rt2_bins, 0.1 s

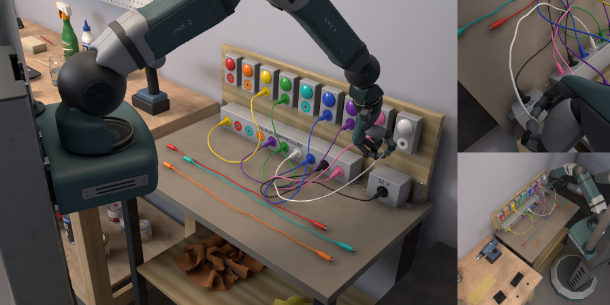R 714 -37 1019, 56 -51 -65, -19 68 -71, 0, tips 18 37 106, 19 54 108, 7 45 62. Base. Camera -62 -852 1656, 35 79 -51, 91 -41 -1

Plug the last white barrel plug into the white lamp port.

0 134 130 127 129 128 128 254 128 128 128 128 128 128 128 128 128 128 128 128
